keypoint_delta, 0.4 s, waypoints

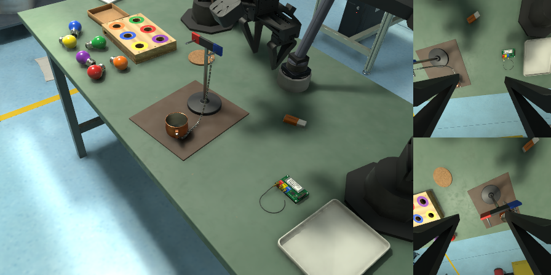R 20 417 894, -5 100 -1, 43 1 -90, 66. L 129 413 654, 4 100 1, 46 -1 -89, 66. Camera 707, 2 70 71, 100 -3 0

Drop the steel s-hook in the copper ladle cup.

R500509501 L499499502498500504502500496
